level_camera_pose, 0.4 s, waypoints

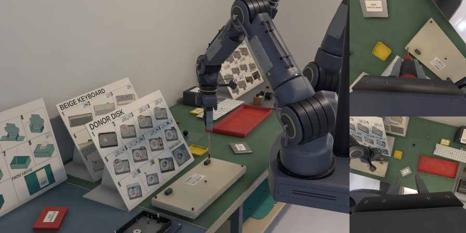R 287 291 1704, -38 92 10, 23 -1 97, 38. L 109 586 1534, 0 100 1, 5 1 -100, 29. Base. Camera 754, -1 34 94, 100 2 0
R572573676462592510523499597038 L527647633500600501505501400029 B500500500

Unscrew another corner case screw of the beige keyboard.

L528647633500600500586501449000
